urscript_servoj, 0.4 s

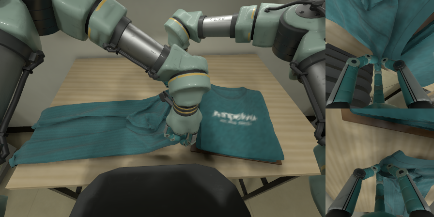R joints 103 17 -111 80 -103 88 66, 578 -77 103, 6 1 -100, -84 54 -5, 3, tips 0 -6 147, 8 7 147, -10 6 146. L joints 115 -2 -114 113 -93 66 62, 341 -78 103, 0 -4 -100, 89 -45 2, 1, tips 0 5 147, 10 -6 142, -5 -8 148. Torso joints 308. Base. Head -3 50. Camera 103 -5 538, 64 -3 -77, -5 -100 0
servoj([1.7943, 0.2932, -1.9311, 1.3882, -1.8046, 1.5314, 1.1561]) # right
rq_move(250) # right
set_thumb([0.000, -0.006, 0.147]) # right
set_index([0.008, 0.007, 0.147]) # right
set_middle([-0.010, 0.006, 0.146]) # right
servoj([2.0127, -0.0389, -1.9824, 1.9799, -1.6184, 1.1565, 1.0754]) # left
rq_move(252) # left
set_thumb([0.000, 0.005, 0.147]) # left
set_index([0.010, -0.006, 0.142]) # left
set_middle([-0.005, -0.008, 0.148]) # left
set_torso([0.308])
set_base([0.000, 0.000, 0.0000])
set_head([-0.0516, 0.8731])

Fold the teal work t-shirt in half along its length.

servoj([1.8558, 0.2512, -1.8964, 1.4375, -1.8294, 1.5090, 1.1333]) # right
rq_move(172) # right
set_thumb([0.000, 0.028, 0.121]) # right
set_index([-0.031, -0.017, 0.107]) # right
set_middle([0.026, -0.015, 0.111]) # right
servoj([2.0942, 0.0713, -1.9497, 2.0630, -1.5566, 1.2103, 0.8833]) # left
rq_move(180) # left
set_thumb([0.000, -0.028, 0.120]) # left
set_index([-0.018, 0.010, 0.118]) # left
set_middle([0.033, 0.019, 0.105]) # left
set_base([0.000, 0.000, -0.0002])
set_head([-0.0498, 0.8734])
